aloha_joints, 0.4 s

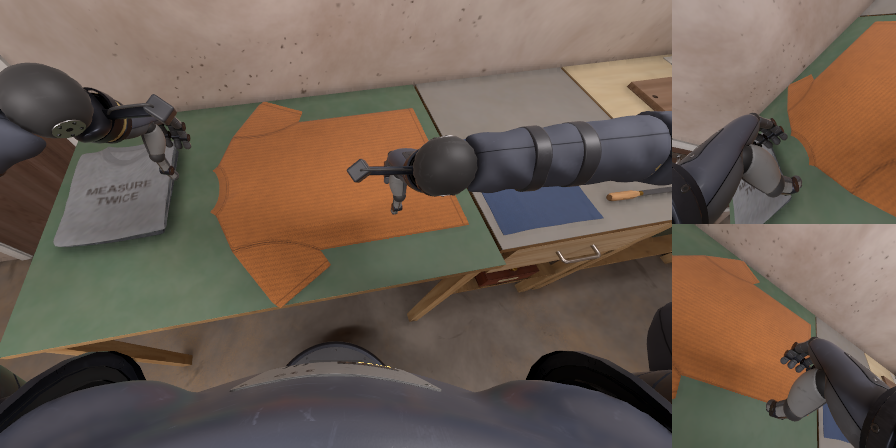R joints 88 43 -102 132 42 -82 94, 448 -114 1039, 0 0 -100, 100 3 0, 60, tips 15 9 124, 21 84 126, 4 85 125, -12 85 122, -27 87 109. L joints 67 74 -64 128 57 -75 56, 481 295 1106, 0 0 -100, -100 -2 0, 60, tips 15 -9 124, 21 -84 126, 4 -84 125, -12 -85 122, -27 -87 109. Torso joints 799. Base. Head 0 60. Camera 116 0 1493, 50 0 -87, 0 -100 0
[1.173, 1.299, -1.120, 2.234, 1.003, -1.303, 0.974, 0.62, 0.015, -0.009, 0.124, 0.021, -0.084, 0.126, 0.004, -0.084, 0.125, -0.012, -0.085, 0.122, -0.027, -0.087, 0.109, 1.533, 0.758, -1.779, 2.305, 0.741, -1.428, 1.637, 0.62, 0.015, 0.009, 0.124, 0.021, 0.084, 0.126, 0.004, 0.085, 0.125, -0.012, 0.085, 0.122, -0.027, 0.087, 0.109, 0.799, 0.000, 0.000, 0.000, -0.001, 1.051]

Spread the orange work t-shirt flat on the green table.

[1.087, 1.234, -1.177, 2.378, 0.815, -1.382, 1.203, 0.47, 0.015, -0.014, 0.124, 0.021, -0.078, 0.126, 0.004, -0.079, 0.125, -0.012, -0.077, 0.122, -0.028, -0.080, 0.109, 1.528, 0.948, -1.837, 2.279, 0.695, -1.246, 1.486, 0.47, 0.015, 0.013, 0.124, 0.021, 0.078, 0.126, 0.004, 0.079, 0.125, -0.012, 0.077, 0.122, -0.028, 0.079, 0.109, 0.797, 0.000, 0.000, 0.000, 0.000, 1.051]
